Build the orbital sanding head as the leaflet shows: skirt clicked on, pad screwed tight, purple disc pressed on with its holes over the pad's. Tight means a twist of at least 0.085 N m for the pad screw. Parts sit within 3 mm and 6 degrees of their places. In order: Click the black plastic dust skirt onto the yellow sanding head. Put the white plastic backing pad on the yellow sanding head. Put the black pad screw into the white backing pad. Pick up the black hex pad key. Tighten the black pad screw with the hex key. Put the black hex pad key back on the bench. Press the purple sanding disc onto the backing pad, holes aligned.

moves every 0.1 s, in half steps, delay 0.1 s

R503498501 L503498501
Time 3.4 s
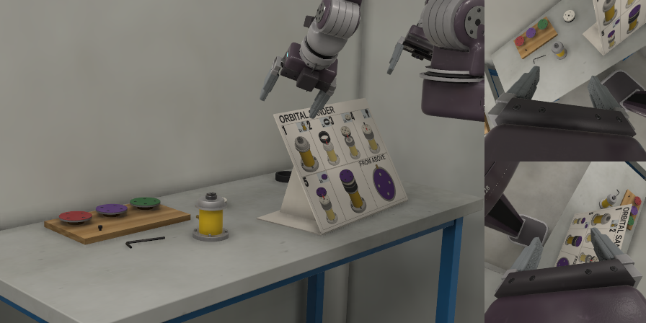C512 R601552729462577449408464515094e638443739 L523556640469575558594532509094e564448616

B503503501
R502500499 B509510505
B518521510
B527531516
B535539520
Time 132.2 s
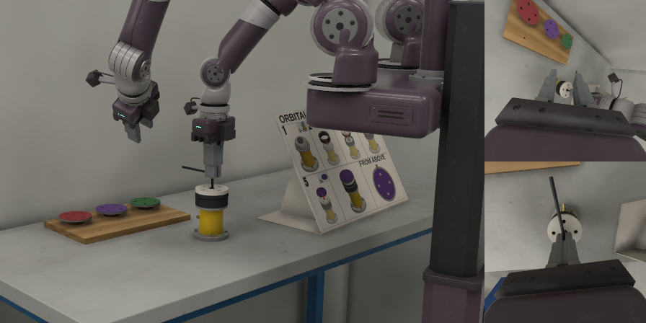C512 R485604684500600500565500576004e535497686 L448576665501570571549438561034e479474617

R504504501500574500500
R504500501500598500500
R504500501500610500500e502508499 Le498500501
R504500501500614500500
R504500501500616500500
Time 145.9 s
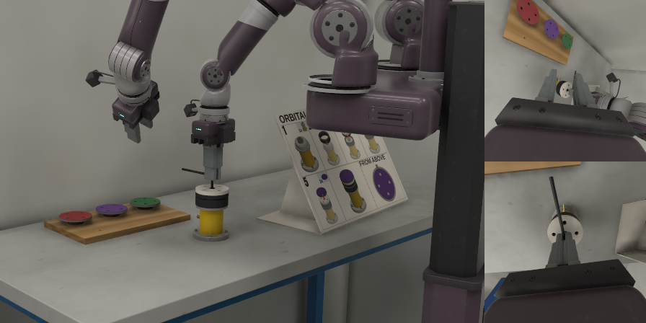C512 R485605684500600501566500575004e533497686 L448576665501570571549438561034e478473617

R504500501500590500500
R504500501500606500500
R504500501500614500500
R504500501500616500500
R504500501501616502500
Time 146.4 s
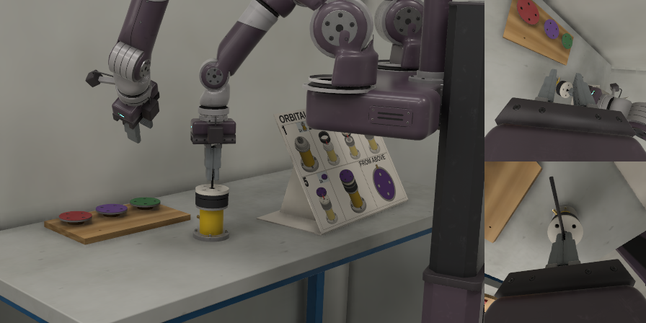C512 R485605684500600500600500506004e533498686 L448576665501570571549438561034e478473617

R504500501500614500500e502506499 Le498502501
R503500501498614501500
R503500501498614501500
R504500501500616500500
R504500499500616500500
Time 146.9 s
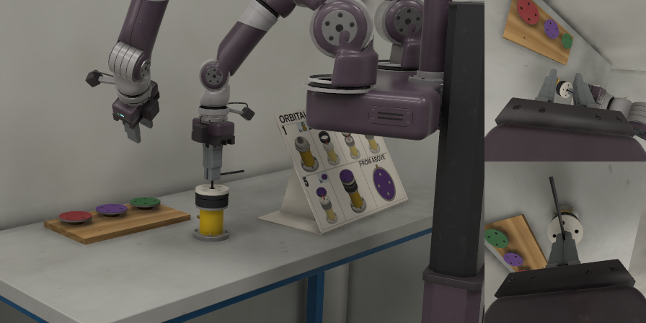C512 R485605684500600500556500417004e534498686 L448576665501570571549438561034e478473617

R504500501500616500500
R503500501498616501500e501506502 Le498502501
R503500501498616501500
R504500501501614502500
R504500501501614502500
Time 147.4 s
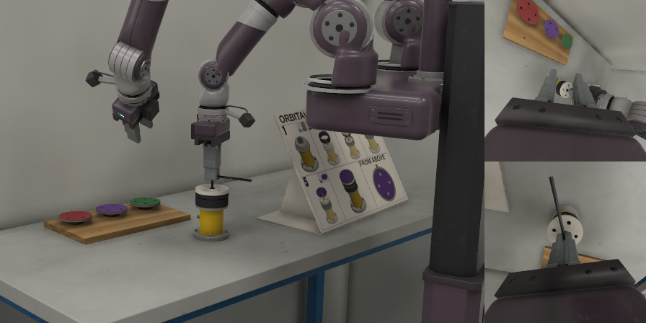C512 R485605684501600500457500410004e533498686 L448576665501570571549438561034e478473617

R503500501498616501500
R503500501498616501500
R502500499501616502500e503506501 Le498502501
R504500499501616502500
R503500501499616503500
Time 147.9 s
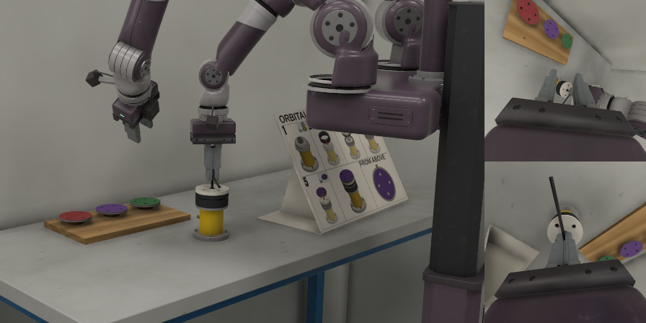C512 R485605684500600500400500491004e533498686 L448576665501570571549438561034e478473617

R503500501498616501500
R503500501500614500500
R502500499501614502500
R503500501501608502500
R503500501501570502500e502504499
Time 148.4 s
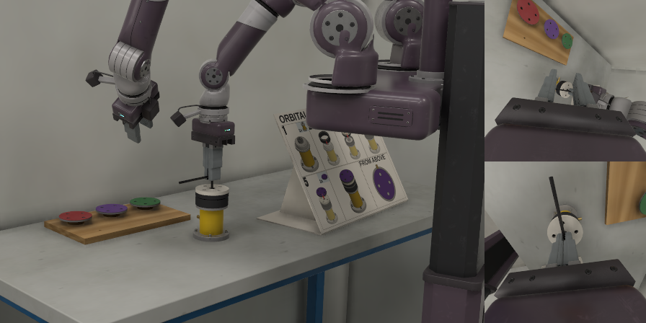C512 R485605684500600500442500581004e533498686 L448576665501570571549438561034e478473617

R503500501500528500500
hold
hold
R503490501
R503484501500496500500
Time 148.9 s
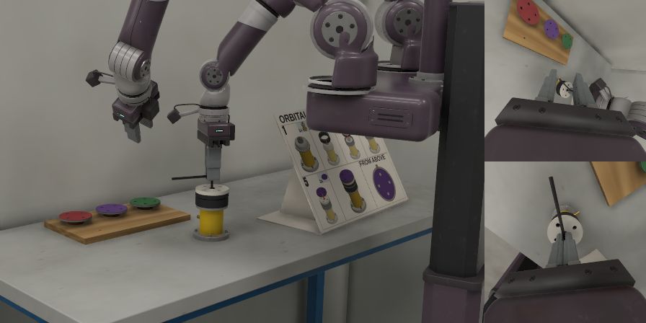C512 R485605684500600500470500595004e533498686 L448576665501570571549438561034e478473617

R502484499500488500500
R504494499500472500500
R502498499500438500500
R501500502500404500500
R501498502500388500500
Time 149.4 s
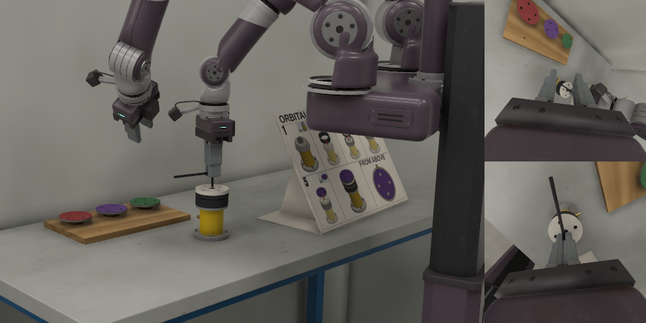C512 R485603684500600500449500586004e534496686 L448576665501570571549438561034e478473617

R503500501500384500500
R502500499500384500500e500504500
R504500499499384498500
R504498501499386498500
R503498501499386498500e501504502 Le496500501
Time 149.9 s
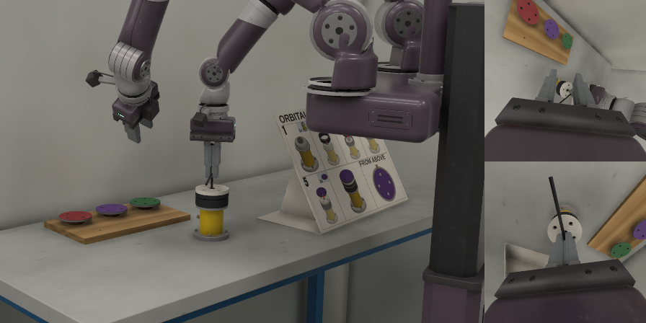C512 R485604684500600500400500501004e534497686 L448576665501570571549438561034e478474617

R503500501500384500500
R502500499500392500500
R502500499500430500500
hold
R503498501500496500500
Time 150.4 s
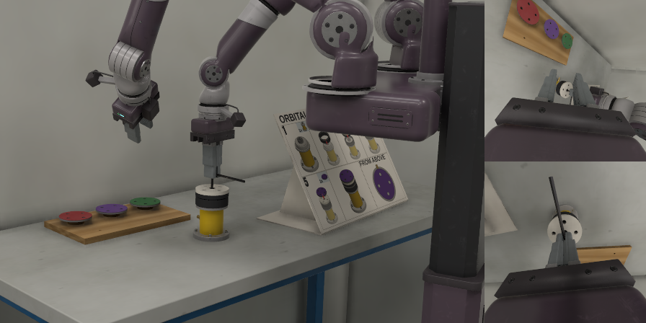C512 R485604684500600500438500422004e533497686 L448576665501570571549438561034e478473617

hold
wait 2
R504504501
R504508501
R503506501498500501500
R504504501498504501500
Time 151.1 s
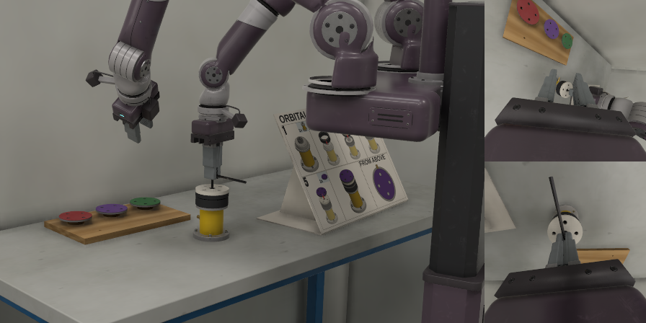C512 R485604684500600500439500421004e533497686 L448576665501570571549438561034e478473617

R503502501500528500500
R503502501500550500500
R503504501500540500500
R504504501498518501500
hold
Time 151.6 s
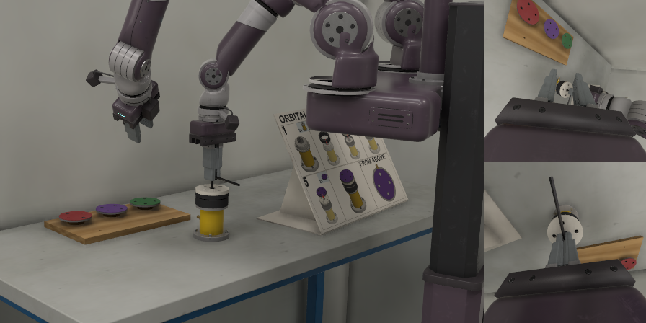C512 R485605684500600500422500437004e533498686 L448576665501570571549438561034e478473617

hold
hold
R504504501502528499500
R503504501500554500500
R503504501500544500500
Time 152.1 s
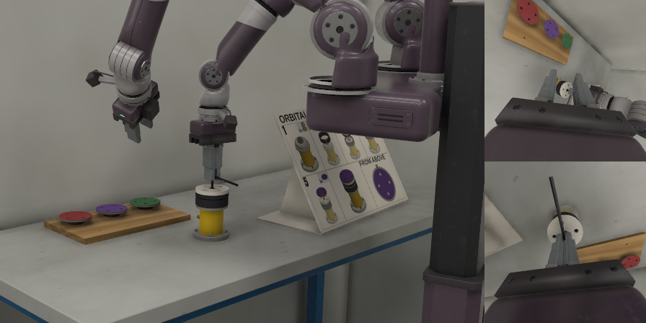C512 R485605684500600499417500444004e533498686 L448576665501570571549438561034e478473617

hold
hold
hold
hold
R503504501501530502500
R503504501501554502500e504508501 Le500498500
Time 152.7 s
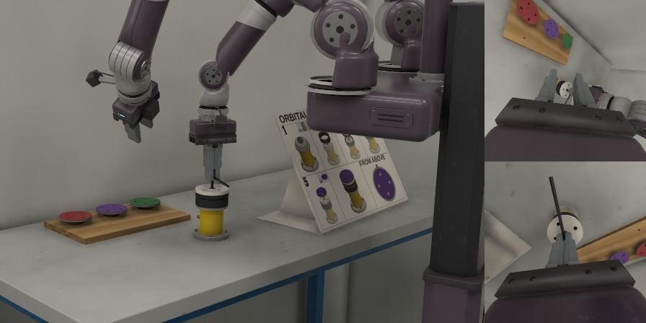C512 R485605684500600499408500461004e532498687 L448576665501570571549438561034e478473617

R503504501500544500500
hold
hold
hold
hold
R503504501501528502500
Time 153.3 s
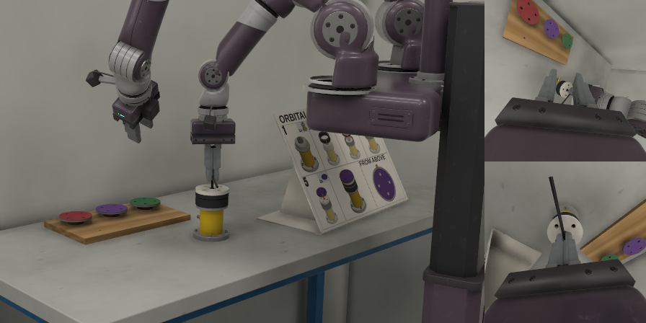C512 R485605684500600499401500486004e533498687 L448576665501570571549438561034e478473617

R503504501501554502500
R503504501501544502500
hold
R503504501500504500500
hold
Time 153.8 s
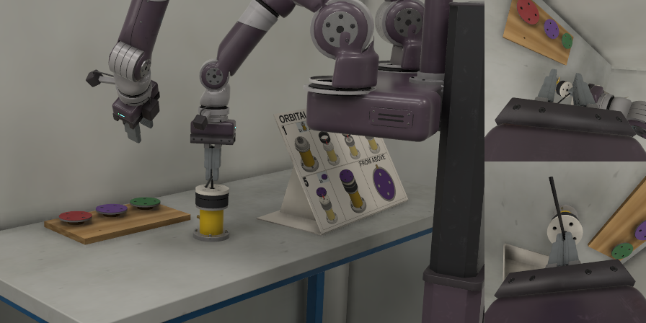C512 R485605684500600499401500512004e533498687 L448576665501570571549438561034e478473617

hold
R503504501501528502500
R503504501501552502500
R503504501500542500500
R503504501500518500500
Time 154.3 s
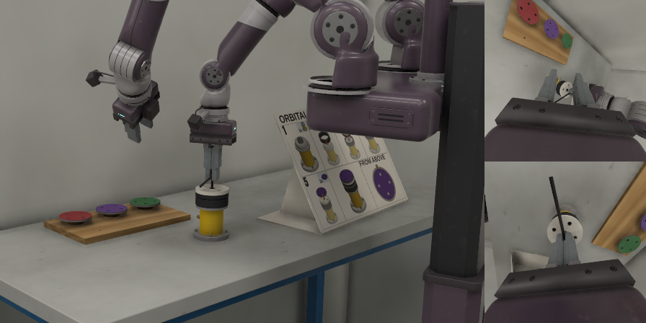C512 R485605684499600499405500530004e533498687 L448576665501570571549438561034e478473617

hold
hold
hold
R503504501500530500500
R503504501500554500500
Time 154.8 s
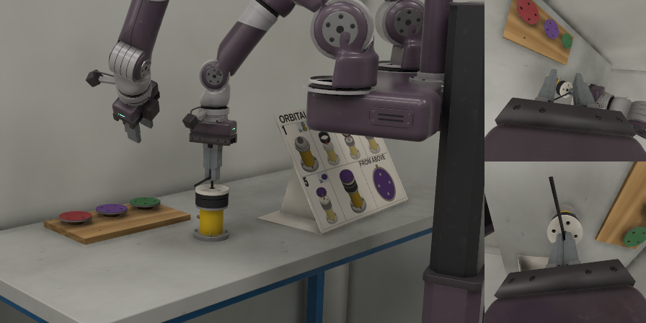C512 R485605684500600499408500539004e533498687 L448576665501570571549438561034e478473617

R503504501501542502500
R503504501501516502500
hold
hold
hold
R503504501500530500500
